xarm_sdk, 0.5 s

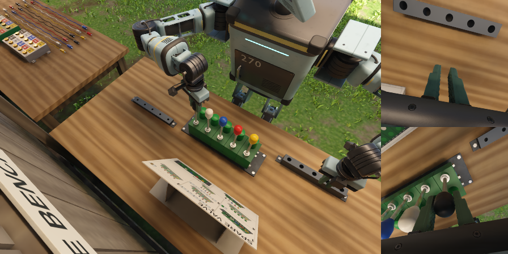R 399 -131 230, -1 2 -100, -29 -96 -2, 30. L 373 408 170, 0 -1 -100, 1 100 -1, 14. Base. Camera 811 170 904, -41 -33 -85, -59 81 -3
right.set_servo_cartesian([398.8, -131.5, 230.0, -179.1, 0.9, -16.6])
right.set_gripper_position(229)
left.set_servo_cartesian([373.3, 408.4, 170.5, -179.5, 0.1, 179.7])
left.set_gripper_position(109)
base.move(0.0, 0.0, 0.0)

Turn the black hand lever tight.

right.set_servo_cartesian([400.0, -133.0, 230.1, -180.3, 0.9, -83.5])
right.set_gripper_position(7)
left.set_servo_cartesian([373.7, 408.1, 170.6, -179.6, 0.1, 179.7])
base.move(0.1, -0.1, 0.0)
